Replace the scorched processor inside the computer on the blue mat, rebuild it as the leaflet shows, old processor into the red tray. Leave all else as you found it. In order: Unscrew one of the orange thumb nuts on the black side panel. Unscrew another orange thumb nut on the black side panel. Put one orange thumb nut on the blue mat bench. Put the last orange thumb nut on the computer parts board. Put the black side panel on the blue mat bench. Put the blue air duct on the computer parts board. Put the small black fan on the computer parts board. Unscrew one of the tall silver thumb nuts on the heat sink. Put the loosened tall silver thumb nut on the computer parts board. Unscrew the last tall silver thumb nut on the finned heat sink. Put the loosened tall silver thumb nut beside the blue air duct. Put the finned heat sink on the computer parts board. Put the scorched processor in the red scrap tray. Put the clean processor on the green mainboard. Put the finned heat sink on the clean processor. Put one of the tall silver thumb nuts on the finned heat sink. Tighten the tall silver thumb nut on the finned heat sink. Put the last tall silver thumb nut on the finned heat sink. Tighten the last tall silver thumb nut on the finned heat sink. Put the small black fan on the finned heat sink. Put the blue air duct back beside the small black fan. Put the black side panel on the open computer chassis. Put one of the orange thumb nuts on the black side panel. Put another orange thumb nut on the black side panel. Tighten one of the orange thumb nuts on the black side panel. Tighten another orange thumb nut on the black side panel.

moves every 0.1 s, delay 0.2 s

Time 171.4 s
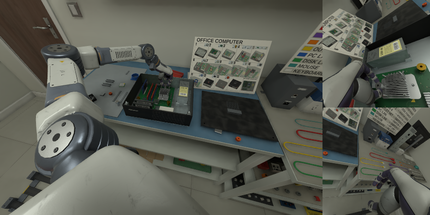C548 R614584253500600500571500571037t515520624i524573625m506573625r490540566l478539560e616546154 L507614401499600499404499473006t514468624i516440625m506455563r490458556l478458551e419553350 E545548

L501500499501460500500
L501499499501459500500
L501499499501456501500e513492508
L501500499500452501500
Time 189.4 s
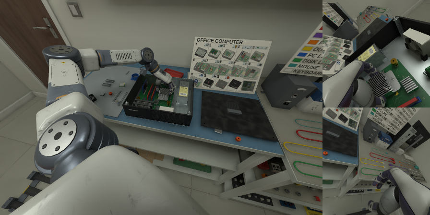C548 R614584253500600500571500571037t515520624i524573625m506573625r490540566l478539560e616546154 L505619391500600500402500520053t515487624i524419625m506419625r490460563l479460557e419554350 E545548

Lr500500497l500500498
Ll500499498
hold
Li499510499r500499498l500499498
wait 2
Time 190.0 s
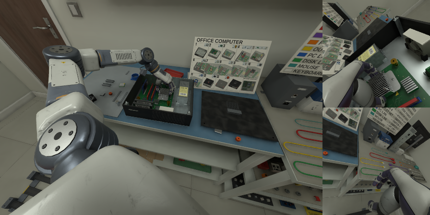C548 R614584253500600500571500571037t515520624i524573625m506573625r490540566l478539560e616546154 L505619391500600500402500520053t515488624i524420625m507419625r490459558l478459553e419554350 E545548

L500494500r500499498l500499498
L500488500
L500478500
L500471500r499498499
L499463500
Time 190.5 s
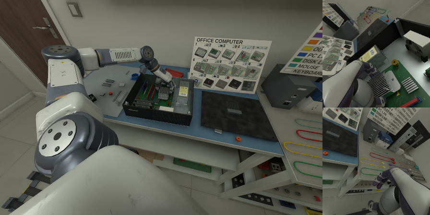C548 R614584253500600500571500571037t515520624i524573625m506573625r490540566l478539560e616546154 L505616391500600500402500520053t515488624i524420625m507419625r490458556l478458551e419554350 E545548

L496460499
L483462496
L468469494
L451481491
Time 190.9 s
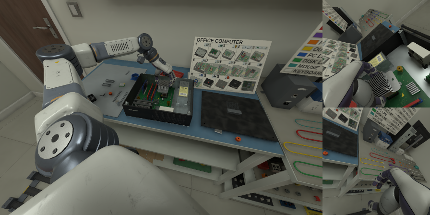C548 R614584253500600500571500571037t515520624i524573625m506573625r490540566l478539560e616546154 L504602391501600501402500520053t515488624i524420625m507419625r490457556l478458550e417552349 E545548

L440492489
L435499487499500501500e465523465
L435500487e469526464
L436500487
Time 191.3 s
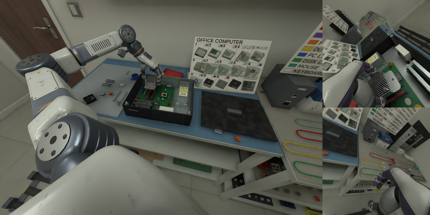C548 R614584253500600500571500571037t515520624i524573625m506573625r490540566l478539560e616546154 L484596387501600501402500520053t515488624i524420625m507419625r490457556l478458550e406557340 E545548

L436500487
L435501487
L434500488
L434500488t502481497e487516471
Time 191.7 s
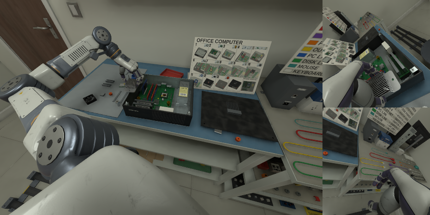C548 R614584253500600500571500571037t515520624i524573625m506573625r490540566l478539560e616546154 L459596382500600500402500520053t515488624i524420625m507419625r490457556l478458550e395567326 E545548

L435500488e489512473
L436502488499500500500e487498472
L438506488e484480470
L453517491e487478476
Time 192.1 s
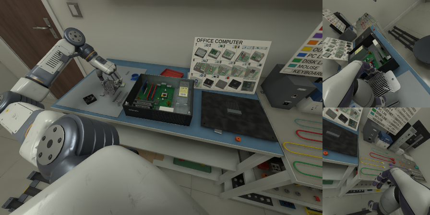C548 R614584253500600500571500571037t515520624i524573625m506573625r490540566l478539560e616546154 L433596377501600500402500520053t515487624i524420625m507419625r490457556l478458550e389573314 E545548

L469529494500500501500
L486539498
L495542499
L500541500
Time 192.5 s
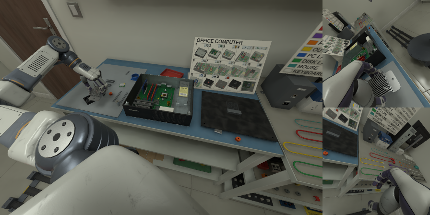C548 R614584253500600500571500571037t515520624i524573625m506573625r490540566l478539560e616546154 L416604373500600500402501520053t516487624i524420625m507419625r490457556l478458550e384568304 E545548

L500537500
L500525500
L500513500
L500505500
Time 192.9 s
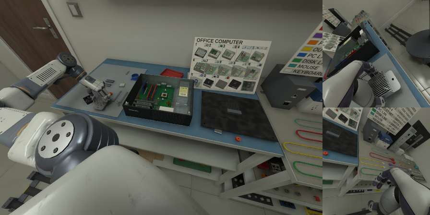C548 R614584253500600500571500571037t515520624i524573625m506573625r490540566l478539560e616546154 L416620373500600499402500520053t516487624i524420625m507419625r490457556l478458550e384570302 E545548

L500504499
hold
hold
hold
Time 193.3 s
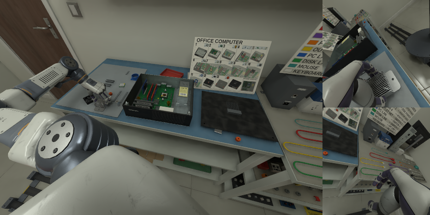C548 R614584253500600500571500571037t515520624i524573625m506573625r490540566l478539560e616546154 L416623373500600500402500520053t515487624i524420625m507419625r490457556l478458550e384570302 E545548

Lt501491500i500505500m499504500
L500500500t500501500i500501500m500501500
Lt500502500i500498500m500498500
Lt500504500i500496500m500496500
Lt500508500i500491500m500491500r500501502l500501501
Lm500493500r501504503l501502505
Lt500504500i500496500r500501505l500502504
Lr500501504l501502506
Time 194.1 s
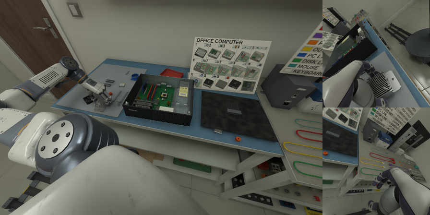C548 R614584253500600500571500571037t515520624i524573625m506573625r490540566l478539560e616546154 L416623373500600500402500520062t515492625i524415625m506415625r490457556l478458551e384570302 E545548

Lr500500507
Lt500499500r500501505l501500504
Lr500500504l500500502
Ll500500502
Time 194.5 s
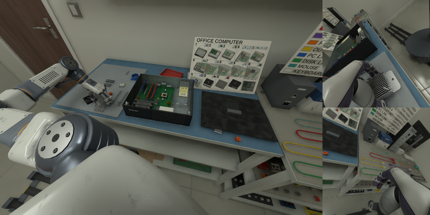C548 R614584253500600500571500571037t515520624i524573625m506573625r490540566l478539560e616546154 L416623373500600500402500520071t515496625i524411625m506411625r490459562l479461557e384570302 E545548

Lr500500501
hold
L500498500
L500494500
L500485500
L500474500
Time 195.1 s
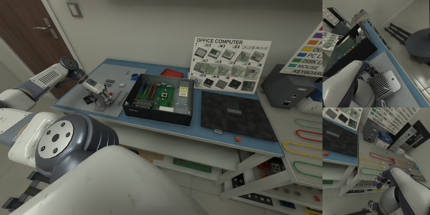C548 R614584253500600500571500571037t515520624i524573625m506573625r490540566l478539560e616546154 L416623373500600500402500520070t515496624i524411625m506411625r490460566l478461560e384570302 E545548

L500465500
L500462500e500496502
L501461500e501497505
L501461501
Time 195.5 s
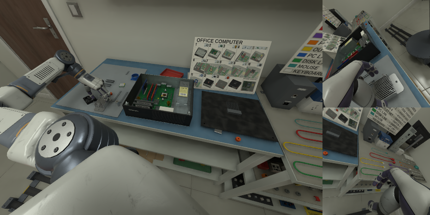C548 R614584253500600500571500571037t515520624i524573625m506573625r490540566l478539560e616546154 L416614373500600500402500520070t515496624i524411625m506411625r490460566l478461560e384568302 E545548

L500469501
L500484500
hold
L500500500
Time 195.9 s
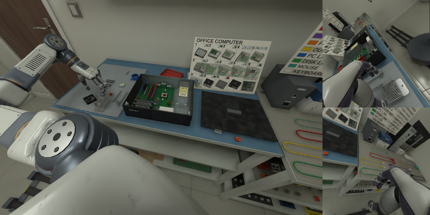C548 R614584253500600500571500571037t515520624i524573625m506573625r490540566l478539560e616546154 L416599373500600500402500520070t515496624i524411625m506411625r490460566l478461560e384567304 E545548

hold
hold
Lt500502500i499497500m500506499
Lt499507500i496492500m499522491
Lt500512499i494487499m499542469
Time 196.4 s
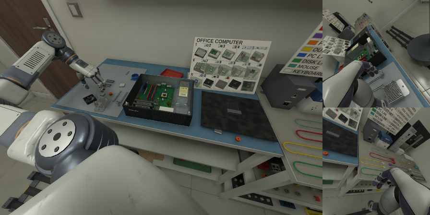C548 R614584253500600500571500571037t515520624i524573625m506573625r490540566l478539560e616546154 L416598373500600500402500520070t515496624i524411625m506411625r490460566l478461560e384567304 E545548

Lt500514498i493487498m500538455
Lm501522460
hold
Lt500502500
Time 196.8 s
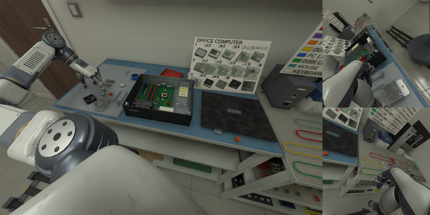C548 R614584253500600500571500571037t515520624i524573625m506573625r490540566l478539560e616546154 L416598373500600500402500520068t515509623i517396624m506454588r490460566l478461560e384567304 E545548

hold
hold
hold
L523500504t500488502i499514502
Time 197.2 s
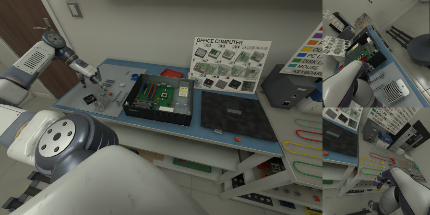C548 R614584253500600500571500571037t515520624i524573625m506573625r490540566l478539560e616546154 L416598373500600500402500520072t515513623i516395624m506456575r490460566l478461560e384567304 E545548

L547499509i499518497
L564499512t500487501i500516496
L564499513t500491497i501513485
L563499512t500491492i501511486
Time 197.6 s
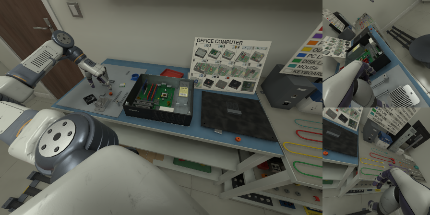C548 R614584253500600500571500571037t515520624i524573625m506573625r490540566l478539560e616546154 L427598376500600500402500520053t515502625i515411624m506456575r490460566l478461560e385566307 E545548

L563499512t500489485i501510489e515496531
L562499512t500490485i500503496
L563498512t501489489i500502499
L562499512t499500500i500503499m500500499
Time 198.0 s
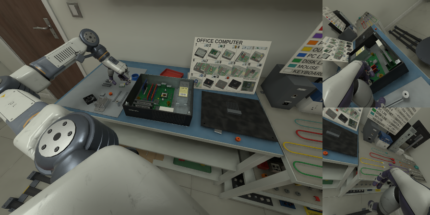C548 R614584253500600500571500571037t515520624i524573625m506573625r490540566l478539560e616546154 L452598380500600499402500520033t516488614i516424608m506456575r490460566l478461560e389563318 E545548

L562498511t500498502i501507498m500500498r500500498l500500498
L563499512t500497499i500500499m500500499r499500500l501500500
L562500512t501495496i500500499r500500499l501500499
L563502512t501500497i500498501m500500501r500500501l500500501
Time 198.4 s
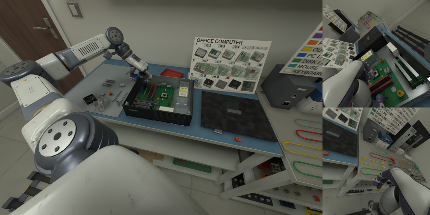C548 R614584253500600500571500571037t515520624i524573625m506573625r490540566l478539560e616546154 L477597385500600499402500520026t515484610i517429607m506456573r490460565l478461559e399559332 E545548

L558507511t501499498
L542516508t500498499i500503500m500500499r500499500l500499500
L525526505t500498499i500501500m500500501r500500501l501500500
L509532503t500497499i500504499m500500499r500500499
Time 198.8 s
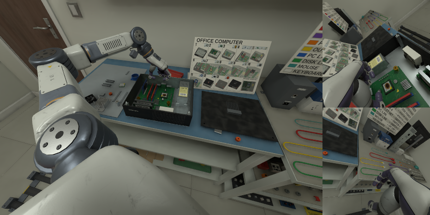C548 R614584253500600500571500571037t515520624i524573625m506573625r490540566l478539560e616546154 L500599389500600499402500520024t517480607i517427607m506456574r490460566l478461560e412555346 E545548

L502534501t500500501i500499500m500500501r500501500
L500535500t500500501
L500533500
L500522500
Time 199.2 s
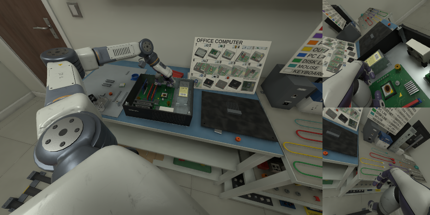C548 R614584253500600500571500571037t515520624i524573625m506573625r490540566l478539560e616546154 L505611390500600499402500520020t516478606i517429607m506456574r490460566l479461559e418555349 E545548

hold
hold
hold
L500500500
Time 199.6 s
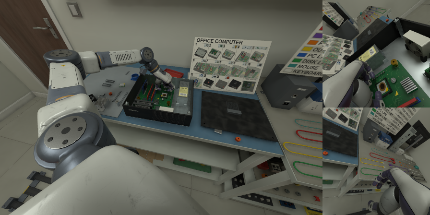C548 R614584253500600500571500571037t515520624i524573625m506573625r490540566l478539560e616546154 L505618390500600499402500520021t516478607i517428607m506456574r490460566l479461559e418557350 E545548

hold
L500503500
L500505500
L500506500500501500500
L500506500
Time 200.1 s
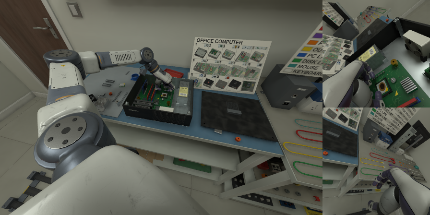C548 R614584253500600500571500571037t515520624i524573625m506573625r490540566l478539560e616546154 L505619390500600500402500520021t516478607i517428607m506456574r490460566l479461559e418557350 E545548

L500506499
L500507499
L500506500
L500507500
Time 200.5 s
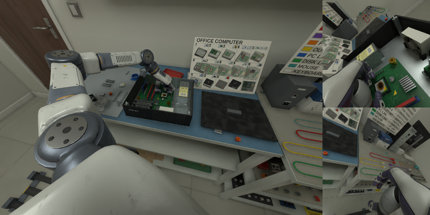C548 R614584253500600500571500571037t515520624i524573625m506573625r490540566l478539560e616546154 L505621390500600500402500520021t516478607i517428607m506456574r490460566l479461559e419557350 E545548

L500506500
L500507500
L500506500
L500507500e501498501
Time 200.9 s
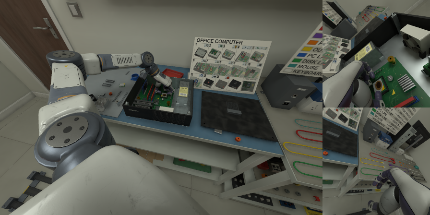C548 R614584253500600500571500571037t515520624i524573625m506573625r490540566l478539560e616546154 L505624390500600500402500520021t516478607i517428607m506456574r490460566l479461559e419558350 E545548

L500506500e500497502
L500505500
L500504500
L500503500
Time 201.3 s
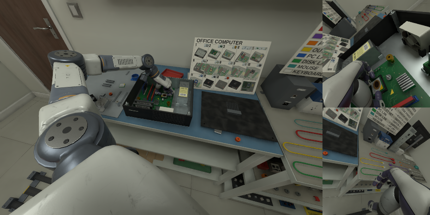C548 R614584253500600500571500571037t515520624i524573625m506573625r490540566l478539560e616546154 L505627390500600500402500520021t516478607i517428607m506456574r490460566l479461559e420557351 E545548

L500504500
L500504500
L500504500
L500500500i500499501
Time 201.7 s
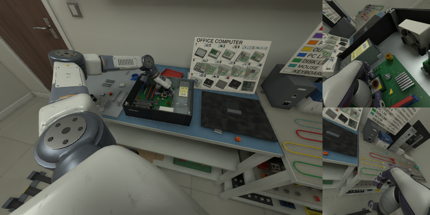C548 R614584253500600500571500571037t515520624i524573625m506573625r490540566l478539560e616546154 L505628390500600500402500520021t516478607i517428607m506456574r490460566l479461559e420557351 E545548

hold
Lt500501500
hold
hold
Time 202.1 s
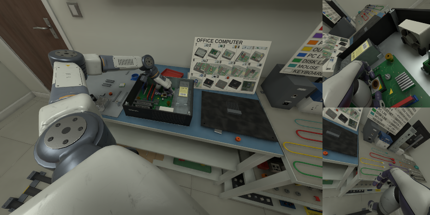C548 R614584253500600500571500571037t515520624i524573625m506573625r490540566l478539560e616546154 L505627390500600500402500520022t516478607i517428607m506456574r490460566l479461559e420557351 E545548

Li499500501
R500500501 Lt501488500i501512501
Li501512500
Lt501491500i501511500
L499503501500500500500t500498498i500502497m500500499r500499500
L499503501t500496496i501505495m500500497r500500498l500500498
